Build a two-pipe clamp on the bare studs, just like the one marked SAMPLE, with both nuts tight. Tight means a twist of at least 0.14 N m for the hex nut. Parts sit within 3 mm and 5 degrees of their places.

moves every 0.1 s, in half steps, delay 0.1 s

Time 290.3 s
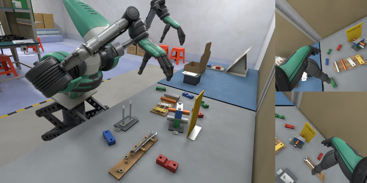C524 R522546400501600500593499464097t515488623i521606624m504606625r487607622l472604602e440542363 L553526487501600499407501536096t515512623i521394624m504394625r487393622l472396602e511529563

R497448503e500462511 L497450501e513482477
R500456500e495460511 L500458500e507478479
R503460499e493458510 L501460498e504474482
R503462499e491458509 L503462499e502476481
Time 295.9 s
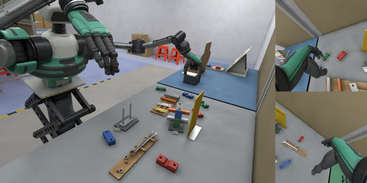C524 R478529360500600501581500441097t515488623i521606624m504606625r487607622l472604602e388525351 L588572465500600500400500506046t515483624i524423625m506423625r490460566l478461560e508545529

L576584536501478498500
L576582536499478497500
L574580536498478499500
L570578534500480500500
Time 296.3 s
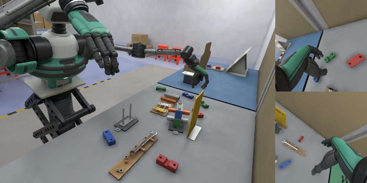C524 R478529360500600501581500441097t515488623i521606624m504606625r487607622l472604602e388525351 L604591473499600499401499489046t515484624i524423625m506423625r490460566l478461560e510550520

L555568525501484498500
L537556515500488496500
L519530506
L506508501501498498500
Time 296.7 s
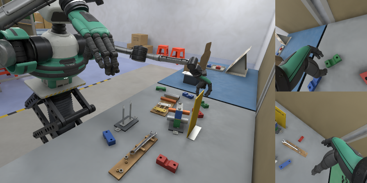C524 R478529359500600501581500441097t515488623i521606624m504606625r487607622l472604602e388525351 L613604478500600500402500480046t515484624i524423625m506423625r490460566l478461560e510551507

hold
hold
hold
hold
L499520497
